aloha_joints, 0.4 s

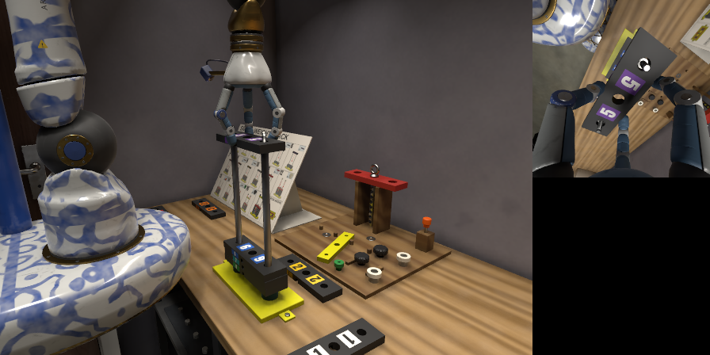R joints 10 -9 0 123 0 68 -12, 343 -52 327, -3 1 -100, 100 1 -3, 73, tips 0 -34 148, 45 29 149, -37 26 147. Torso joints 578. Base. Camera 21 -615 431, 52 81 -28, 84 -54 -3
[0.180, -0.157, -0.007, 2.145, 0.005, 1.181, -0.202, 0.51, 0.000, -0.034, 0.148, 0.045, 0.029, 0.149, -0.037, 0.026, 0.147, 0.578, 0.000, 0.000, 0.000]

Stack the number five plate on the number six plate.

[0.180, -0.123, -0.009, 2.211, 0.004, 1.081, -0.204, 0.40, 0.000, 0.000, 0.133, 0.042, 0.004, 0.147, -0.037, 0.001, 0.144, 0.578, 0.000, 0.000, 0.000]
